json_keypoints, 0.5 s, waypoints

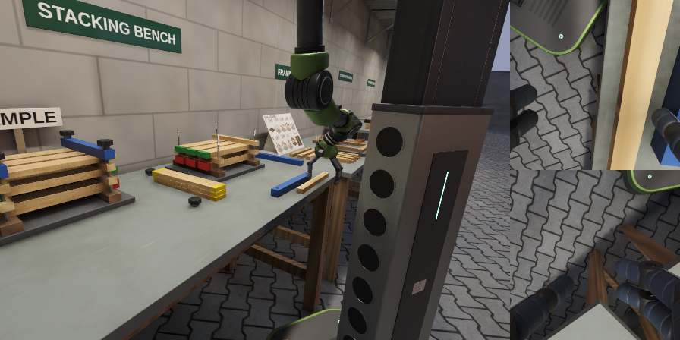R 294 -477 257, 0 0 -100, 9 100 0, 34, tips 0 -26 146, 12 25 147, -12 25 147. L 308 -86 36, 0 0 -100, 87 50 0, 96, tips 0 57 146, 12 -56 147, -12 -56 147. Base. Camera -494 616 354, 86 -42 -28, -43 -90 4
{"right": {"points": [294.1, -477.0, 376.9, 292.0, -503.6, 256.8, 296.7, -449.5, 257.0], "thumb": [0.0, -26.3, 145.9], "index": [11.5, 25.2, 146.9], "middle": [-11.5, 25.1, 146.5]}, "left": {"points": [308.1, -86.6, 155.7, 358.0, -57.5, 35.5, 257.3, -115.2, 35.8], "thumb": [0.0, 57.3, 145.5], "index": [11.5, -55.9, 146.8], "middle": [-11.5, -55.9, 146.7]}, "base": [0.0, 0.0, 0.000]}

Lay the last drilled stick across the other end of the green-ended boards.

{"right": {"points": [294.1, -476.9, 376.9, 292.0, -503.6, 256.8, 296.7, -449.4, 257.0], "thumb": [0.0, -26.8, 145.9], "index": [11.5, 25.3, 146.8], "middle": [-11.5, 24.8, 146.4]}, "left": {"points": [306.2, -86.4, 137.1, 353.6, -59.6, 17.2, 259.6, -113.5, 16.9], "thumb": [0.0, 51.8, 145.5], "index": [11.5, -51.9, 146.8], "middle": [-11.5, -51.9, 146.7]}, "base": [0.1, 0.1, 0.000]}
